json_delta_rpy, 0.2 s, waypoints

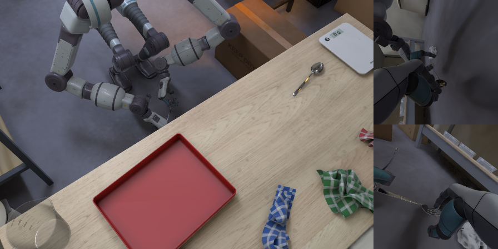R 541 -105 90, 0 1 -100, 91 42 0, 57, tips 22 21 153, 30 96 154, 6 100 154. L 447 58 126, 64 34 -69, -44 90 3, 0, tips 16 -49 150, 31 -58 153, 6 -65 155. Base. Camera 1401 -523 1790, -41 29 -87, 58 82 0

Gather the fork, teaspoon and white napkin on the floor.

{"right": {"position": {"x": 0.0, "y": 0.3, "z": -0.5}, "grip": 0.36, "thumb": {"thumb_x": 0.5, "thumb_y": 4.3, "thumb_z": -0.5}, "index": {"index_x": 0.0, "index_y": -2.8, "index_z": 0.2}, "middle": {"middle_x": 0.0, "middle_y": -2.7, "middle_z": 0.1}}, "left": {"position": {"x": -5.0, "y": -0.8, "z": 6.7}, "rotation": {"roll": -0.1, "pitch": -0.3, "yaw": 0.0}, "thumb": {"thumb_x": 0.9, "thumb_y": -3.1, "thumb_z": -0.2}, "index": {"index_x": 0.1, "index_y": -0.8, "index_z": 0.4}, "middle": {"middle_x": -0.4, "middle_y": 2.5, "middle_z": -0.8}}}
